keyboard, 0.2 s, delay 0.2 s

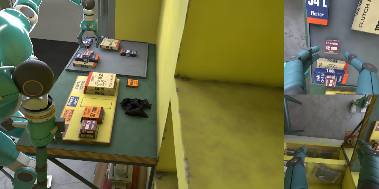R -183 489 391, 0 100 0, -11 0 99, 126, tips 0 -75 146, 12 74 147, -12 74 147. L -252 588 1307, 0 100 -1, 100 0 3, 63, tips 0 41 145, 12 -39 146, -12 -40 146. Base. Camera 654, 5 57 82, 100 -9 0

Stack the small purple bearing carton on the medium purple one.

L> f3 thumb 0 -1 0
